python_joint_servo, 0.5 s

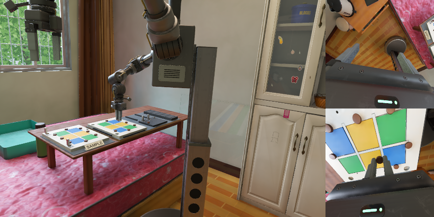R joints 62 50 -95 107 -68 -24 89, 402 -334 876, 0 0 -100, -81 59 1, 19. L joints -16 133 16 105 -72 38 123, 420 506 1311, 0 0 -100, 0 -100 0, 110. Torso joints 888. Base. Camera 45 1178 1337, 3 -97 -24, -100 -4 5
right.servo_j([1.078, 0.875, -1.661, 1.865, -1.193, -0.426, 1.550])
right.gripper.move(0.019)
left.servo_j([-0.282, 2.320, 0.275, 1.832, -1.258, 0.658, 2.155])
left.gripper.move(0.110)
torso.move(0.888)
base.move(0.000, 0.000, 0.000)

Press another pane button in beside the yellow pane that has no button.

right.servo_j([1.115, 0.686, -1.669, 1.586, -1.174, -0.352, 1.474])
right.gripper.move(0.000)
left.servo_j([-0.279, 2.321, 0.276, 1.835, -1.260, 0.659, 2.157])
